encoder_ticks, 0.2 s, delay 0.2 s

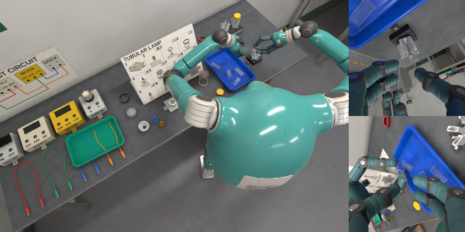R joints 53 60 -35 111 -87 61 -24, 474 -100 191, 20 69 -69, -18 -67 -72, 18, tips 0 -18 146, 12 17 147, -12 17 146. L joints 57 33 -37 103 -114 67 54, 499 -40 161, 26 -69 -68, 94 2 35, 21, tips 0 19 145, 12 -19 146, -12 -20 146. Torso joints 479. Base. Camera -281 307 1074, 39 4 -92, -1 -100 -5
2656,2730,1651,3306,1062,2747,1771,18,0,-18,146,12,17,147,-12,17,146,2694,2423,1628,3225,748,2809,2664,21,0,19,145,12,-19,146,-12,-20,146,479,0,0,2048

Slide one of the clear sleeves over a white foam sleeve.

2656,2729,1651,3306,1062,2747,1772,18,0,-18,146,12,17,147,-12,17,146,2689,2407,1623,3215,731,2797,2683,19,0,18,145,12,-17,146,-12,-19,146,479,0,0,2048
